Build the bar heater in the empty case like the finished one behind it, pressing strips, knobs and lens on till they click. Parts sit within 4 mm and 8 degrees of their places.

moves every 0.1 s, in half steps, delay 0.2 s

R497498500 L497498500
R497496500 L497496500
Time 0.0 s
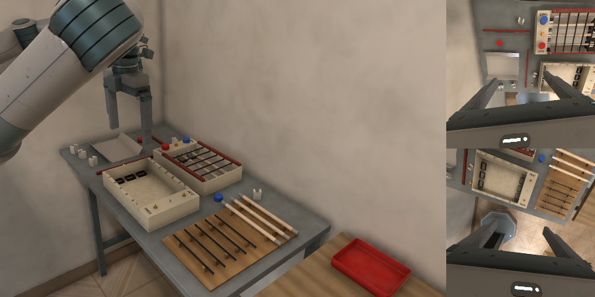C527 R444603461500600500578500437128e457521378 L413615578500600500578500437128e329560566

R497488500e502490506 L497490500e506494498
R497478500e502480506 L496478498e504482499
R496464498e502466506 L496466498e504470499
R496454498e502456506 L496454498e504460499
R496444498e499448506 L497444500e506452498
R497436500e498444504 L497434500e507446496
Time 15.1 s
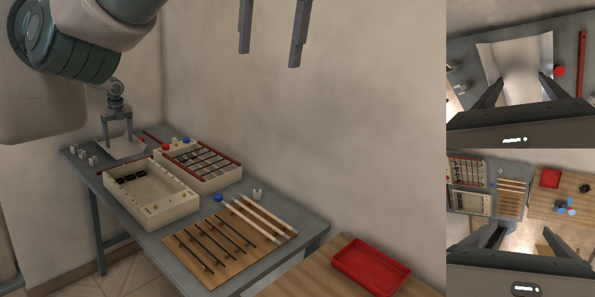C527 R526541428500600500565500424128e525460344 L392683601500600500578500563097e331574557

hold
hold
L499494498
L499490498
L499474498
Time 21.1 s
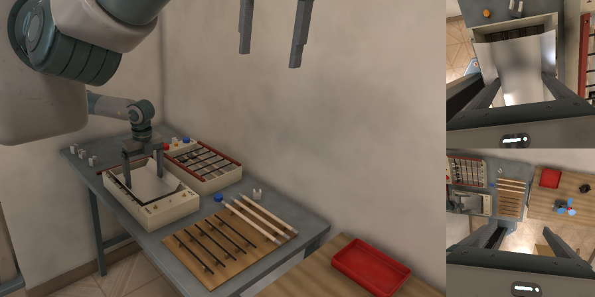C527 R526541428500600500565500424128e525460344 L439674513499600502576500565114e361605543

L498534501
L500524500500500500500
L499516498
L500508497
L502506496
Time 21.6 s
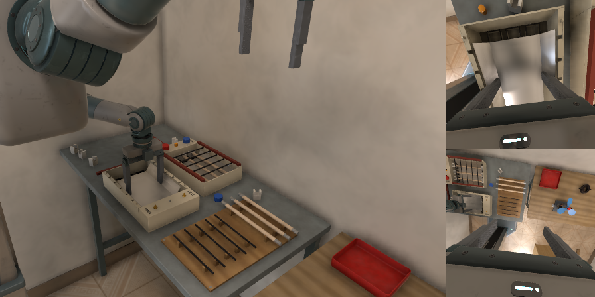C527 R526541428500600500565500424128e525460344 L439681513499600501576500565114e360606541

L502504496
L500504497499500498500
L499504498
L499506498
L497510500499500498500
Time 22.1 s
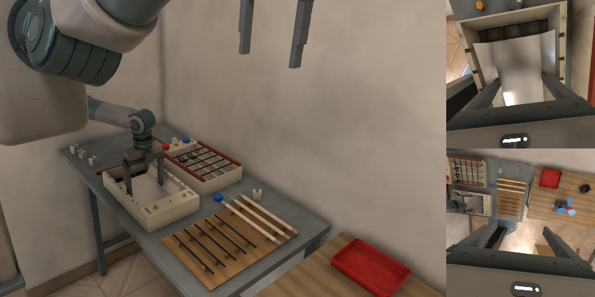C527 R526541428500600500565500424128e525460344 L440682512500600501576500565114e360607541

L496510501
L496508501
hold
hold
hold
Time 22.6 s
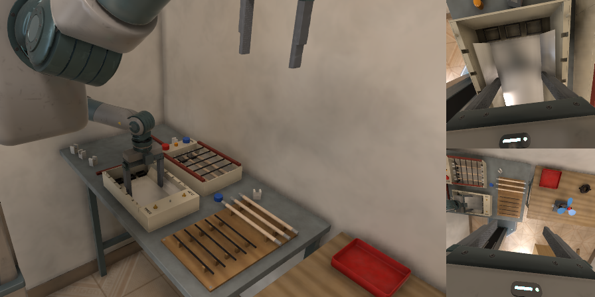C527 R526541428500600500565500424128e525460344 L439684513500600500576500565114e360607540

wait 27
L498500501500500500490
L498500501500500500490
L497504500500500500494
hold
hold
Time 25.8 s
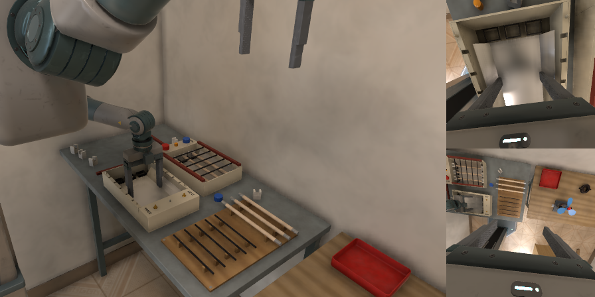C527 R526541428500600500565500424128e525460344 L439684513500600500576500565104e360607540

hold
L499490498
L499474498
L499450498
L499424498
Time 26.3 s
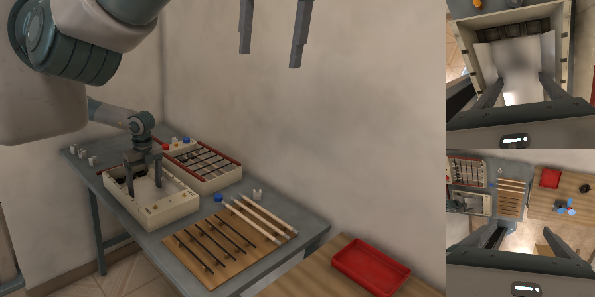C527 R526541428500600500565500424128e525460344 L439683513500600500576500565098e360607541

L494408505500502500500
L485402520500506500500
L466416541500514500483
L447440568500522500500
L431464589500526500469
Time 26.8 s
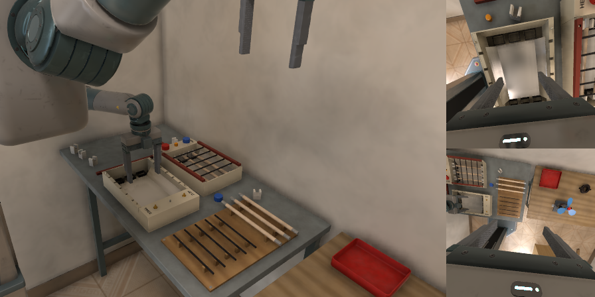C527 R526541428500600500565500424128e525460344 L437664517501600500579499561084e358600547

L423484601500528500500
L421494605500526500486
L421500605500526500500
L427514597500526500493
L437534584501526502500
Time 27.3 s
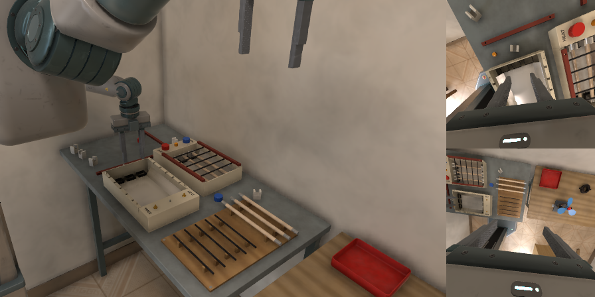C527 R526541428500600500565500424128e525460344 L423661536501600500589499547053e341583556

L453548560501522502500
L471548534501516502500
L487536513500510500500
hold
hold
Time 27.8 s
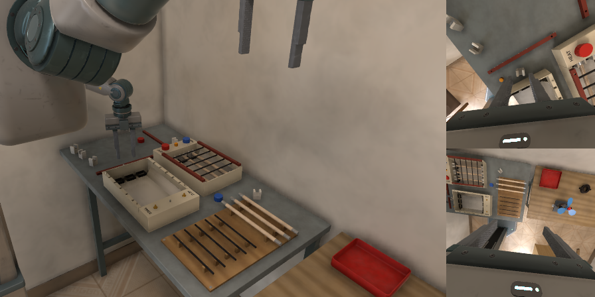C527 R526541428500600500565500424128e525460344 L414670548500600500594500533046e333577557

L499500498
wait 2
L499516498
L500532497
L500546497
L500546497
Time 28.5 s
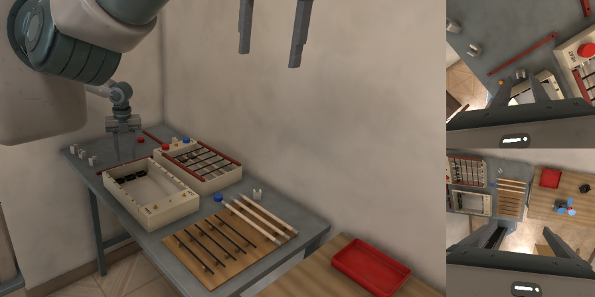C527 R526541428500600500565500424128e525460344 L414673548500600500595500532046e334578556

L499542498
L499536498
L500524500
hold
L499502498
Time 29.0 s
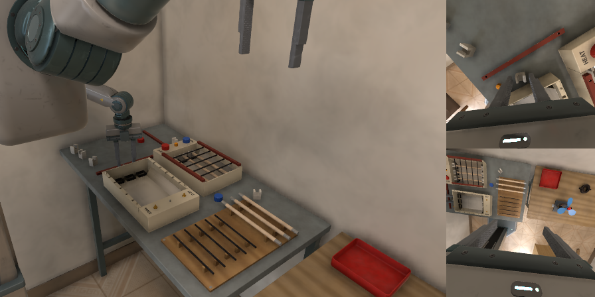C527 R526541428500600500565500424128e525460344 L414681548500600500595500532046e335582554

L499498498500500500460
L499498498500500500460
L499498498500500500460
L499498498502500499490
L499494498502500499490
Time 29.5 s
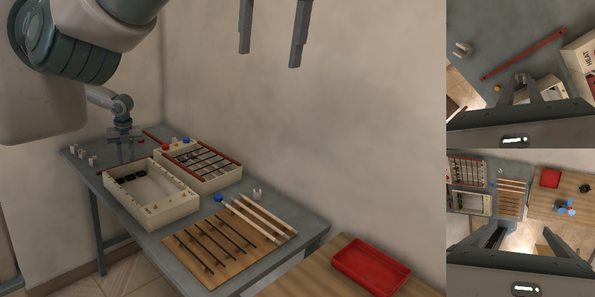C527 R526541428500600500565500424128e525460344 L414682548500600500595500532027e335583554

L499478498500500500490
L499456498
L500426497500498500500
L505400491500494500500
L521390472497488500500
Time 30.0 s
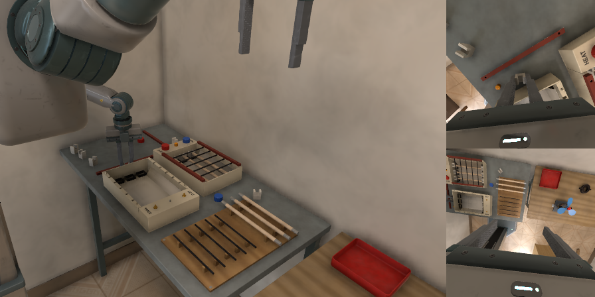C527 R526541428500600500565500424128e525460344 L414676548500600500595500533027e334580555

L539394447496484501500
L562424418493480501500
L576454398491480502500
L586480387491482502500
L590492383491482502500
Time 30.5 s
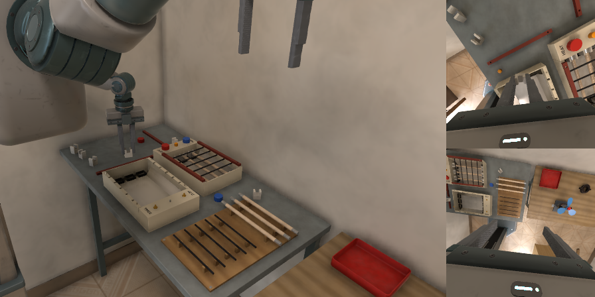C527 R526541428500600500565500424128e525460344 L421659539500600498591501542027e340580557

L590496383492484499500
L589498382492484499500
L589498382492484499500
L590500383490482500500
L590506386490480500500e608568436
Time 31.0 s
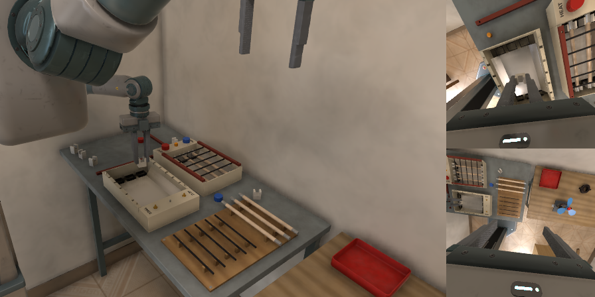C527 R526541428500600500565500424128e525460344 L440657515500600491585505553027e363597551

L582516393489480499500
L563536414490484500500
L544552440492488499500
L522564466
L507566486
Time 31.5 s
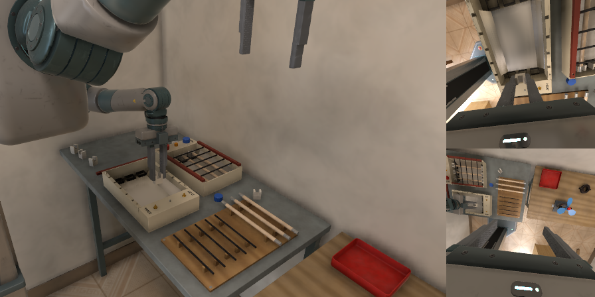C527 R527541428500600500565500424128e525459344 L457662492500599484577510563027e381609538

L500560497
L498550501
L498532501
hold
hold
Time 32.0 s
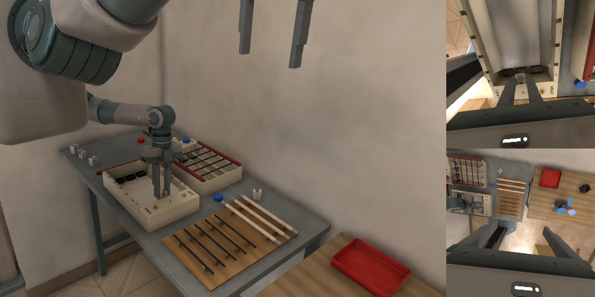C527 R526541428500600500565500424128e525459344 L459674490501598483576511564027e380612534

L497500500
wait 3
L497506500
L497514500500498500500
L497516500
L498514501
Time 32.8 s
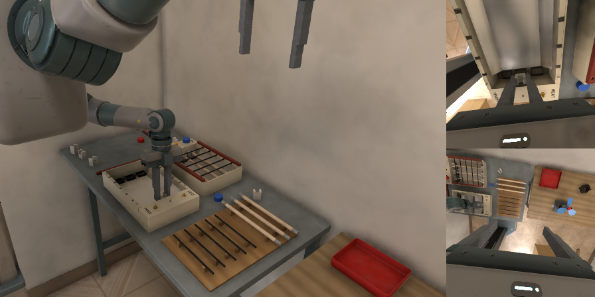C527 R526541428500600500565500424128e525459344 L459676490501598483576510564027e379612534

L498508504
L498506507502500499500
L498504507510500500500
L497506503520500502500
L499506498527500504500
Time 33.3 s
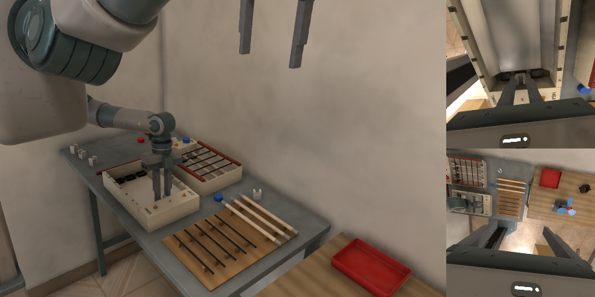C527 R526541428500600500565500424128e525459344 L459678491502599483575510565027e379613534

L497508497528500503500
L497510497520500502500
L497512497
L497508497
L497504497
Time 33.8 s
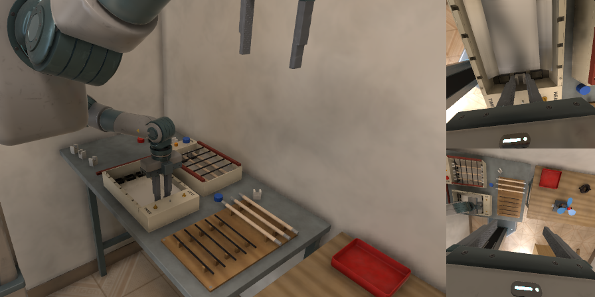C527 R527541428500600500565500424128e525459344 L459680491500600500576500566027e384615530

hold
hold
hold
hold
L497500500500500500510
L497500500500500500509
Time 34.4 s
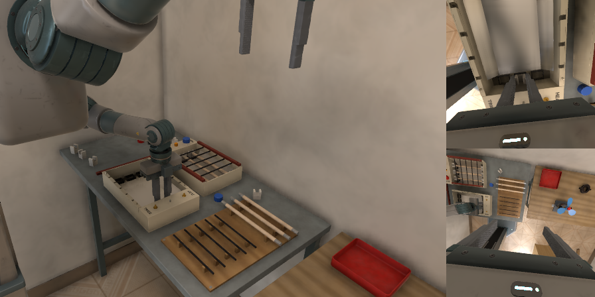C527 R526541428500600500565500424128e525459344 L459681490500600500576500566027e384615530

hold
hold
L499488498
L499468498
L500440500e521472535
L497414503500498500500e536448559
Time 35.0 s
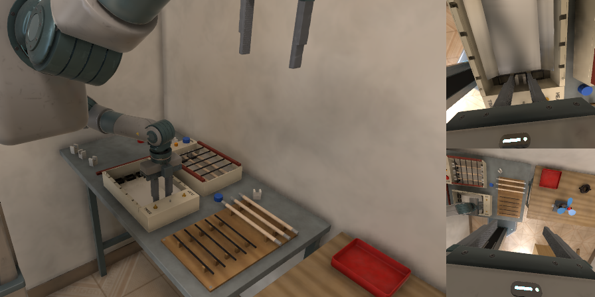C527 R526541428500600500565500424128e525459344 L459681490500600500575500566036e384615530

L483406514500488500500e526436575
L460418530500476500500e495436575
L436440551498462501500e450450565
L420464564498454501500
L409480573498450501503
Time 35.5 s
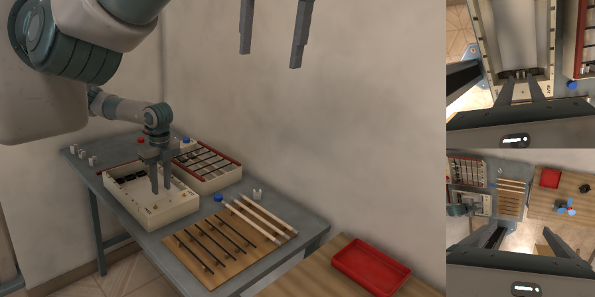C527 R527541428500600500565500424128e525460344 L456665493500600501570499571036e385604543

L397492580500450500500
L393496587500450500500
L388500590500450500500
L389500592500450500500
L388498590500450500500
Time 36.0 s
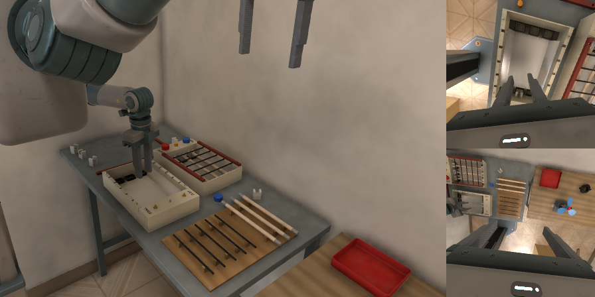C527 R526541428500600500565500424128e525460344 L436661509500600500540500592039e359596551

L388498590501450502503
L388498590501450502500
L408498574500460500500
L443498547502476499500
hold
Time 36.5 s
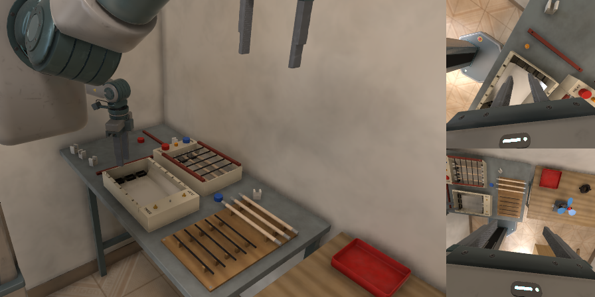C527 R526541428500600500565500424128e525460344 L413661529500600500505500600042e331579554

hold
hold
hold
hold
hold
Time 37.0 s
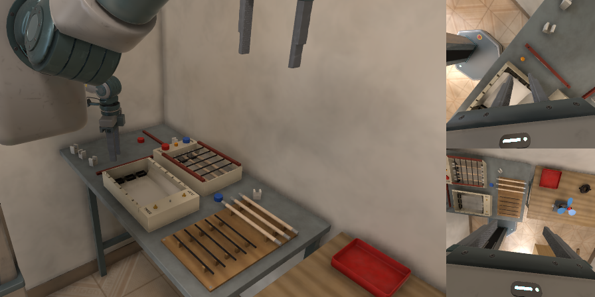C527 R526541428500600500565500424128e525460344 L408661533500600500498500600042e328576554

hold
hold
L500500497
hold
hold
hold
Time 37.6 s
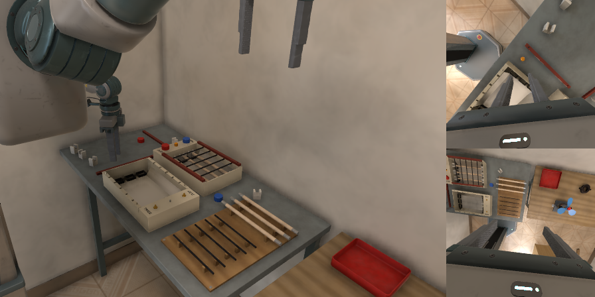C527 R526541428500600500565500424128e525460344 L408661533500600500498500600042e328576554

hold
Le500514490
Le492530478
Le488546463
Le487554456
Le489556452
Le491560448
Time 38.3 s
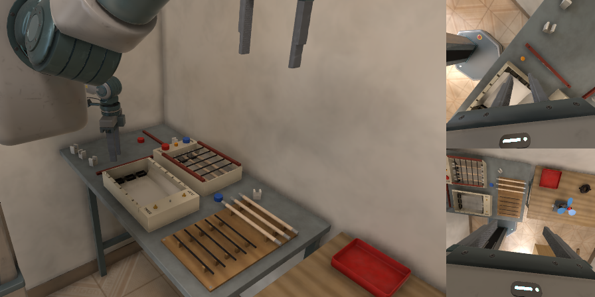C527 R526541428500600500565500424128e525460344 L409661533500600500498500600042e326582549

Le492562444
Le496564439
Le499566436
Le503568432
Le508568431
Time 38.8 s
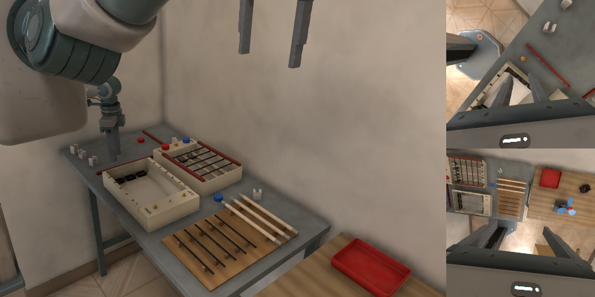C527 R526541428500600500565500424128e525459344 L409661533500600500498500600042e323595538

Le509552445
hold
hold
hold
hold
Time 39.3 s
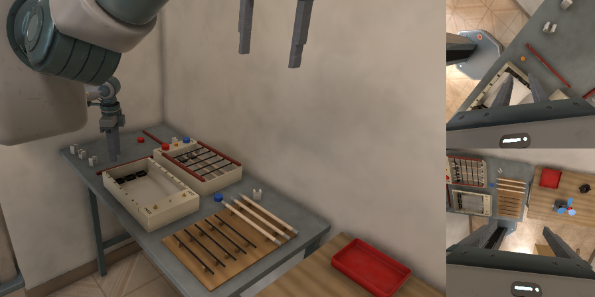C527 R526541428500600500565500424128e525460344 L408661533500600500498500600042e324604528

L480498514500490500500e484478516
L462498529500482500500e465454527
L446498542500476500500e449442527
L440498547500474500500e447444515
L425498560500466500500e436442504
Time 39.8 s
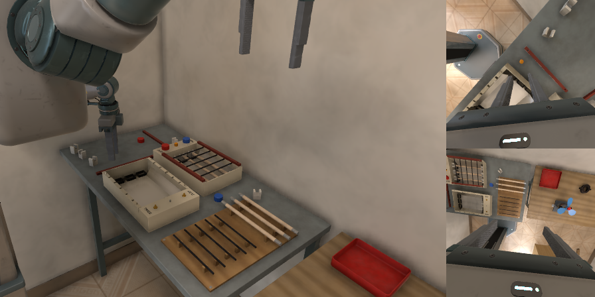C527 R526541428500600500565500424128e525460344 L404661537500600500490500599042e319598531

L408498574500458500503e428434498
L394498585500452500500e421428493
L391498588500452500500e426430489
L391498588501450502500e435438484
L396500584501450502500e447452479
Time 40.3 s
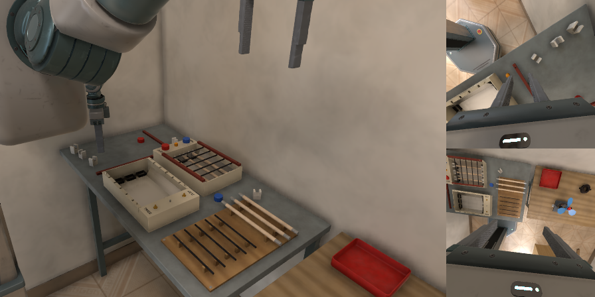C527 R526541428500600500565500424128e525460344 L383661554500600499458501591045e304584531

L405504576501450502500
L413512567501452502500
L422524560501454502500
L431536552501460502500
L451542538501468502500
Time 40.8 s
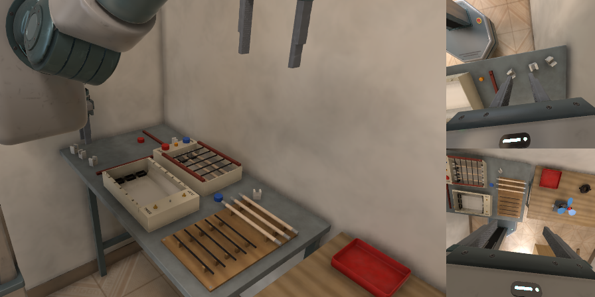C527 R526541428500600500565500424128e525460344 L365664570500600499429501571045e295578526

L469540523503478500500
L489528509503486500500
hold
hold
hold
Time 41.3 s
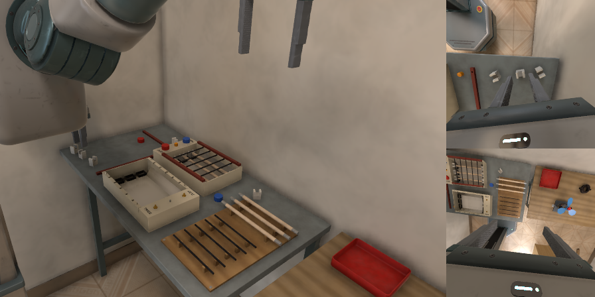C527 R526541428500600500565500424128e525459344 L360671574500600500420500561045e295582523

hold
hold
L499514498
L499532498500502500500
L499544496
L500546497
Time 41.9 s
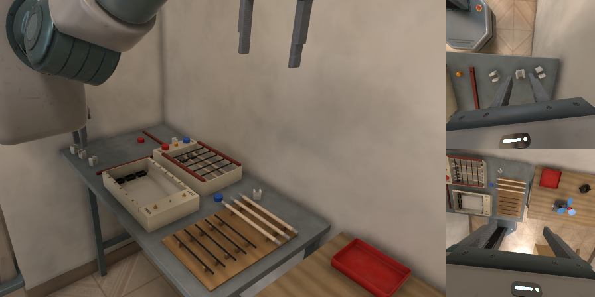C527 R526541428500600500565500424128e525459344 L359673574500600500420500561045e296583523

L499542496
L500536497
L499522498
hold
L499502498
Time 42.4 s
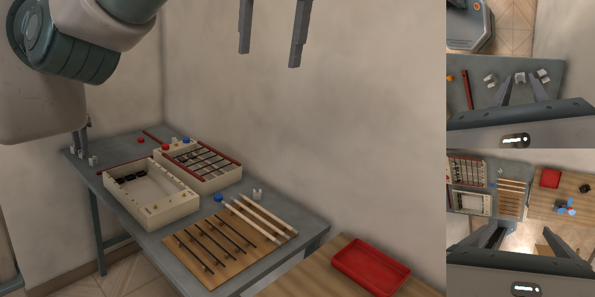C527 R526541428500600500565500424128e525459344 L360681574500600500421500561045e299587521

L500498497500500500460
L500498497500500500460
L502498499500500500460
hold
L499494498
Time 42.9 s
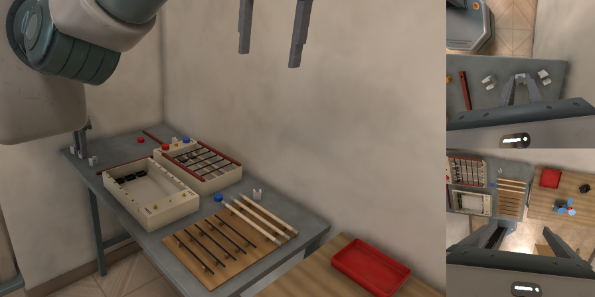C527 R526541428500600500565500424128e525459344 L360682574500600500421500561027e299587521

L499480498
L499460498
L500434497502506499500e481470508
L502418496500512500500
L509414492500524500500
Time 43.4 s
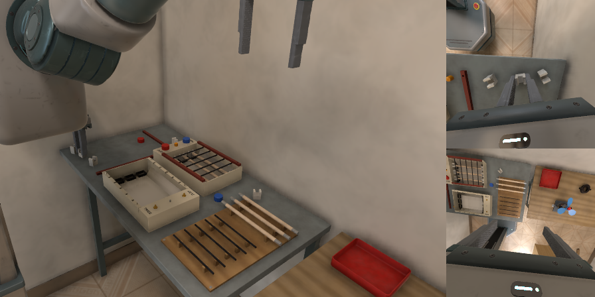C527 R526541428500600500565500424128e525460344 L360679574500600500421500561027e297585522

L518420485498536501500
L531434477498544501500
L539448472498548501500
L546462467497548503500
L547470466498548504500
